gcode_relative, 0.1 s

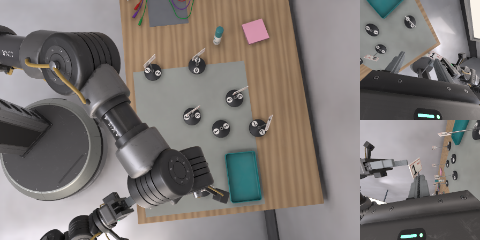R 589 260 193, 30 95 8, 12 4 -99, 3. L 641 332 271, 1 -16 -99, -5 -99 16, 74. Camera 623 359 1037, -10 12 -99, 78 63 0

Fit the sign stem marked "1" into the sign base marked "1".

T1 G91 G1 X0.9 Y-2.4 Z-1.7 A-0.6 B-3.6 C0.3 S0.0
T2 G91 G1 X11.0 Y6.4 Z0.2 A1.7 B-1.6 C3.3 S79.7
